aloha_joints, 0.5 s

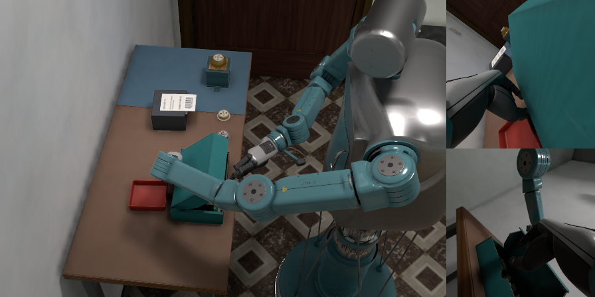R joints 20 29 -66 120 -39 -35 48, 397 33 957, 66 33 -67, 39 62 68, 14, tips 15 26 124, 15 67 126, 6 44 74. L joints 72 6 -77 38 101 -56 -71, 588 20 899, 11 0 -99, -5 100 0, 12, tips 14 -28 125, 15 -67 125, 7 -43 72. Torso joints 369. Base. Camera 349 962 2213, 6 -63 -77, -100 -9 0
[1.263, 0.102, -1.349, 0.658, 1.767, -0.976, -1.236, 0.13, 0.014, -0.028, 0.125, 0.015, -0.067, 0.125, 0.007, -0.043, 0.072, 0.350, 0.513, -1.155, 2.101, -0.676, -0.610, 0.835, 0.15, 0.015, 0.026, 0.124, 0.015, 0.067, 0.126, 0.006, 0.044, 0.074, 0.369, 0.000, 0.000, 0.000]

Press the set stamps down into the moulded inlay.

[1.262, 0.103, -1.349, 0.658, 1.766, -0.975, -1.237, 0.13, 0.015, -0.028, 0.124, 0.015, -0.067, 0.125, 0.007, -0.043, 0.073, 0.431, 0.560, -1.189, 1.975, -0.810, -0.342, 0.763, 0.15, 0.015, 0.027, 0.124, 0.015, 0.067, 0.126, 0.006, 0.044, 0.073, 0.369, 0.000, 0.000, 0.000]
